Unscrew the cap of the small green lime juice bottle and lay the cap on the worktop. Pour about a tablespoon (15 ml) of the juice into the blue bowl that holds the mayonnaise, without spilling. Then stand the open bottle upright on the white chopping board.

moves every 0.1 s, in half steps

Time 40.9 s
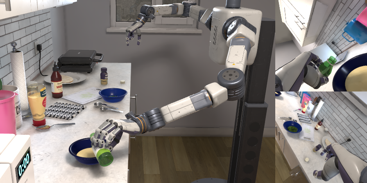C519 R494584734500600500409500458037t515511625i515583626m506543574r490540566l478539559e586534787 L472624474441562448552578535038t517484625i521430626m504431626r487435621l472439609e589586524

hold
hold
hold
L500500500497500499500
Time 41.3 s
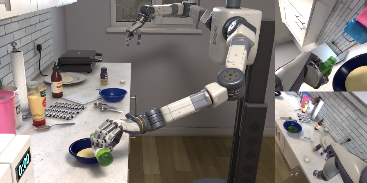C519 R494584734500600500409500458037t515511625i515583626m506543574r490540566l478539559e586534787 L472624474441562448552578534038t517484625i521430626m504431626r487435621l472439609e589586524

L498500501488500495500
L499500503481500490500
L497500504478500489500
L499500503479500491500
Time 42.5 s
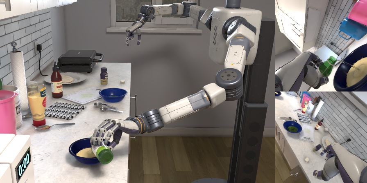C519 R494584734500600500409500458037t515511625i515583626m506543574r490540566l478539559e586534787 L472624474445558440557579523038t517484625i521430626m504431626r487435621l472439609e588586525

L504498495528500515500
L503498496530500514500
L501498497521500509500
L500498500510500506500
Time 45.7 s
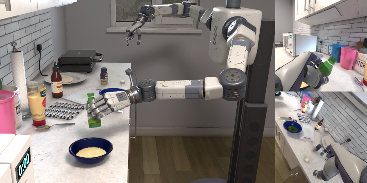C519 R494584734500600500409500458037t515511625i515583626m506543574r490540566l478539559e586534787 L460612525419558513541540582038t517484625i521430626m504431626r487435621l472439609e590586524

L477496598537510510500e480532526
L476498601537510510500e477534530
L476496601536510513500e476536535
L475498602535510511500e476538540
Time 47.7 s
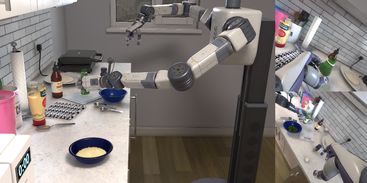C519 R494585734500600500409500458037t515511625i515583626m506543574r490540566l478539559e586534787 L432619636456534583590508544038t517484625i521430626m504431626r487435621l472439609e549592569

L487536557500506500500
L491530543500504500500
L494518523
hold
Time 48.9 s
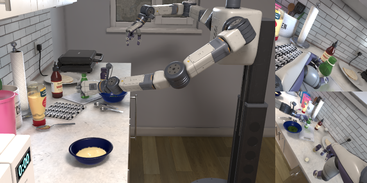C519 R494584734500600500409500458037t515511625i515583626m506543574r490540566l478539559e586534787 L430628643458534584591508541038t517484625i521430626m504431626r487435621l472439609e546594583

L502514499
L500508500
L500504500
L500504500
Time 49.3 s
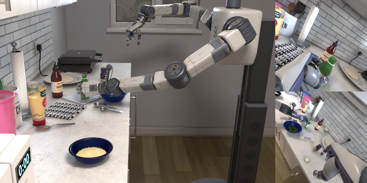C519 R494584734500600500409500458037t515511625i515583626m506543574r490540566l478539559e586534787 L431629643458534584591509541038t517484625i521430626m505431626r487435621l472439609e547595585

hold
hold
Lt501475495i499514497m500508498r500502500
Lt499500500i500501500m500501500r500500501
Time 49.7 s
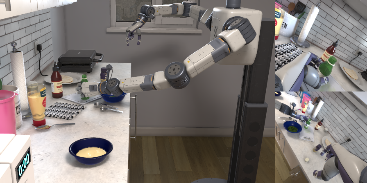C519 R494584734500600500409500458037t515511625i515583626m506543574r490540566l478539559e586534787 L431629643458534584591509541039t517484625i521430627m505430627r487434621l472439609e547595585

Lt500502500i500498500m500498500r500498500l500498500
Lt500503500i500496500m500496500r500496500l500495500
Lt499506499i500489499m500490499r500488500l499486500
Lt498516498i500479498m500480498r500484501l499472500
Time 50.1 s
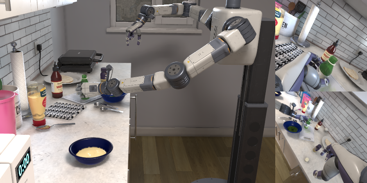C519 R494585734500600500409500458037t515511625i515583626m506543574r490540566l478539559e586534787 L431629643458534584591508541053t517490624i521422626m505423626r487426621l471429610e547595585

Lt498515499i500480499m500479499r500478501l500474499
Lt499509500m500486499r500483500l501482496
Lt500501501i500496500m500495500r500489499
hold
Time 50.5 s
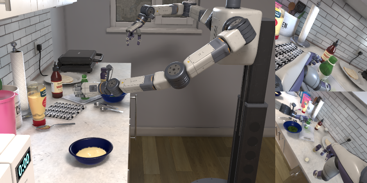C519 R494584734500600500409500458037t515511625i515583626m506543574r490540566l478539559e586534787 L431629643458534584591508541082t515502624i522405625m504405625r487406622l472405607e547595585

Lt500498500
hold
Li499501500
hold
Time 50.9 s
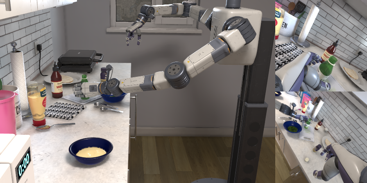C519 R494584734500600500409500458037t515511625i515583626m506543574r490540566l478539559e586534787 L431629643458534584591508541080t515500624i521406625m504405625r487405621l472405607e547595585

hold
hold
L504496491
L510490477
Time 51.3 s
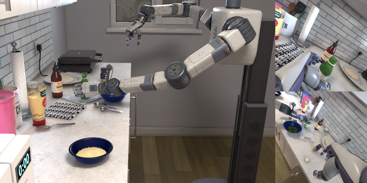C519 R494585734500600500409500458037t515511625i515583626m506543574r490540566l478539559e586534787 L431629642458534584591509541080t515500624i521406625m504405625r487405621l472405607e547595584

L521480459
L533466446
L543452444
L548442450
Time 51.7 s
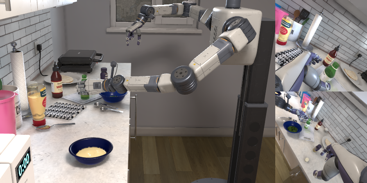C519 R494584734500600500409500458037t515511625i515583626m506543574r490540566l478539559e586534787 L438621632458535584590509542080t515501624i521406625m504405625r487405621l472405607e552595567

L548438459
L545442465
L537450471
L531458477e515472451
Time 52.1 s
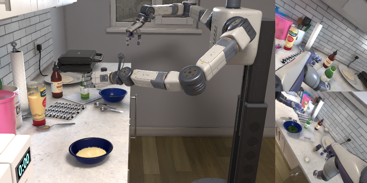C519 R494584734500600500409500458037t515511625i515583626m506543574r490540566l478539559e586534787 L447609625458534584590508542080t515501624i521406625m504405625r487405621l472405607e558591551

L519472485
L508486494
L502498499
hold
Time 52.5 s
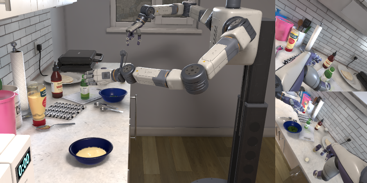C519 R494584734500600500409500458037t515511625i515583626m506543574r490540566l478539559e586534787 L449607623458534584591508542080t515501624i521406625m504405625r487405621l472405607e559588547

hold
hold
hold
hold
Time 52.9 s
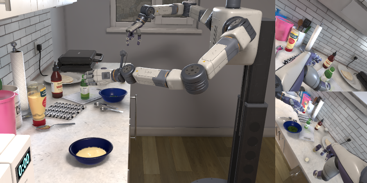C519 R494584734500600500409500458037t515511625i515583626m506543574r490540566l478539559e586534787 L449607623458534584591508541080t515501624i521406625m504405625r487405621l472405607e559588547

hold
hold
hold
hold
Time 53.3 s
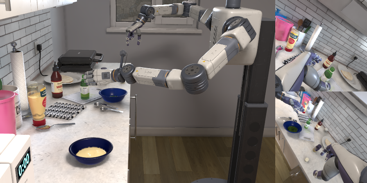C519 R494584734500600500409500458037t515511625i515583626m506543574r490540566l478539559e586534787 L449607623458534584591508541080t515501624i521406625m504405625r487405621l472405607e559588547

hold
hold
hold
hold
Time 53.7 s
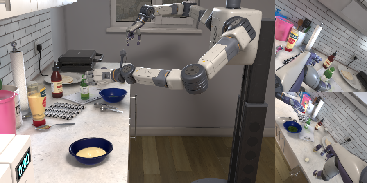C519 R494584734500600500409500458037t515511625i515583626m506543574r490540566l478539559e586534787 L449607623458534584591508541080t515501624i521406625m504405625r487405621l472405607e559588547

hold
hold
hold
hold
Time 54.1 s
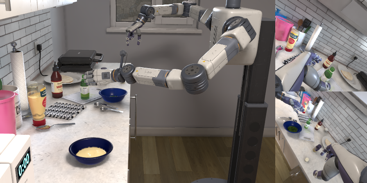C519 R494584734500600500409500458037t515511625i515583626m506543574r490540566l478539559e586534787 L449607623458534584591508541080t515501624i521406625m504405625r487405621l472405607e559588547

done
